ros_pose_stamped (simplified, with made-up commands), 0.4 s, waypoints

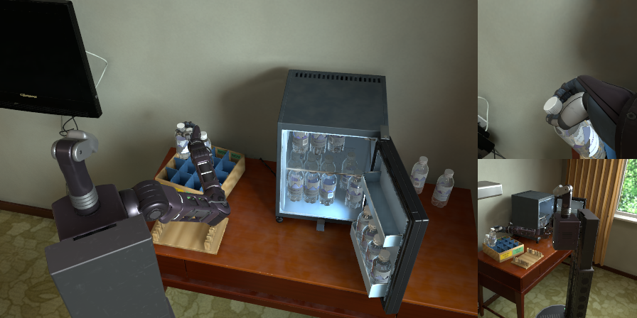R 603 -427 248, 87 49 -11, 50 -87 6, 23, tips 12 21 104, 20 58 105, 4 56 105, -8 36 47, -18 35 42. Base. Camera -906 -26 1425, 69 -30 -66, -42 -91 -3
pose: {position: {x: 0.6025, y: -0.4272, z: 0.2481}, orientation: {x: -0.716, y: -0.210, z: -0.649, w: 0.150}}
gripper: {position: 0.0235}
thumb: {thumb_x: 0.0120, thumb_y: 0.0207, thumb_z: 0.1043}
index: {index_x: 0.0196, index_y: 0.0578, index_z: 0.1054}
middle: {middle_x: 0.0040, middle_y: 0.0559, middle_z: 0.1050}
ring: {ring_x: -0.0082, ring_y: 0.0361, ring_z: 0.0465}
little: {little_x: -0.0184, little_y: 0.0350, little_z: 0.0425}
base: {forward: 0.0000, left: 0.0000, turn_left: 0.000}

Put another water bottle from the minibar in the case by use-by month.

pose: {position: {x: 0.5991, y: -0.4261, z: 0.2429}, orientation: {x: -0.715, y: -0.210, z: -0.650, w: 0.150}}
gripper: {position: 0.0086}
thumb: {thumb_x: 0.0150, thumb_y: 0.0404, thumb_z: 0.0984}
index: {index_x: 0.0192, index_y: 0.0472, index_z: 0.1026}
middle: {middle_x: 0.0040, middle_y: 0.0487, middle_z: 0.1026}
ring: {ring_x: -0.0082, ring_y: 0.0363, ring_z: 0.0463}
little: {little_x: -0.0182, little_y: 0.0351, little_z: 0.0425}
base: {forward: 0.0001, left: 0.0002, turn_left: 0.000}
